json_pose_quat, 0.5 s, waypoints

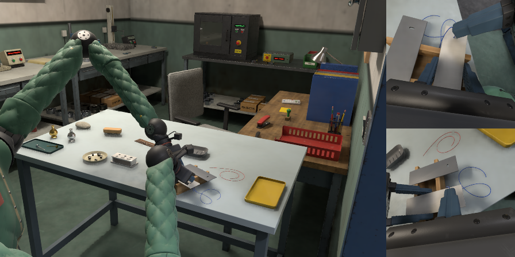R 740 152 72, 58 51 -64, 56 -81 -14, 0. L 705 210 48, 39 -57 -72, -83 -56 0, 49. Camera 552 -936 676, 16 92 -35, 99 -16 3
{"right": {"position": [0.740, 0.152, 0.072], "rotation": [0.184, -0.873, -0.243, -0.382], "gripper": 0.000}, "left": {"position": [0.705, 0.210, 0.048], "rotation": [0.175, 0.821, -0.434, 0.328], "gripper": 0.049}}

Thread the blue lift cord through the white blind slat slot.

{"right": {"position": [0.740, 0.151, 0.069]}, "left": {"position": [0.705, 0.210, 0.046], "rotation": [0.174, 0.822, -0.430, 0.329], "gripper": 0.046}}
